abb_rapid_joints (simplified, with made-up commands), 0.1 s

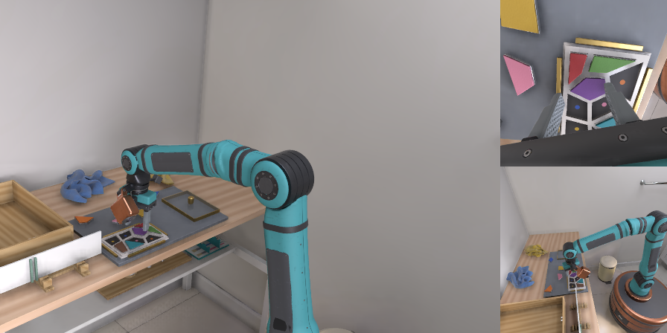R joints -18 8 102 0 70 -109, 691 200 51, 0 0 -100, -80 -60 0, 57. Base. Camera -672 705 916, 76 -51 -40, -51 -85 11
MoveAbsJ [-17.6,8.0,102.0,0.0,69.7,-109.1], v10, fine, tool0;
g_MoveTo 57.3;
Set_base [0.0,0.0,0.0];

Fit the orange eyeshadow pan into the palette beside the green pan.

MoveAbsJ [-19.5,12.0,95.9,0.0,72.0,-108.2], v300, fine, tool0;
